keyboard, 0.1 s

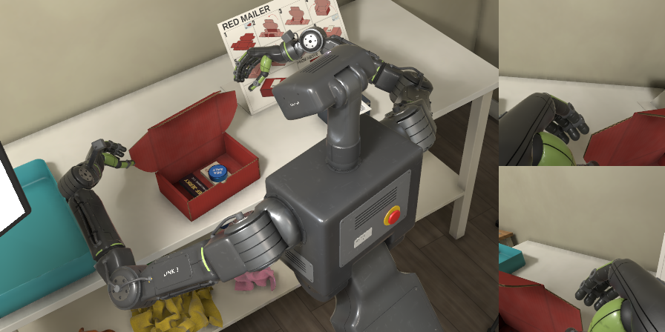R -114 1158 1532, -58 69 -44, -72 -18 67, 36, tips 15 21 124, 20 72 125, 4 72 125, -13 72 122, -27 74 109. L -428 1195 1296, 62 61 49, 56 9 -82, 34, tips 15 -22 125, 21 -71 125, 4 -72 125, -13 -73 121, -27 -74 109. Base. Camera 1391, -6 69 72, 100 9 0

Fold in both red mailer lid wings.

R> a9 f9 w2 k2 q1 x1 L> x1
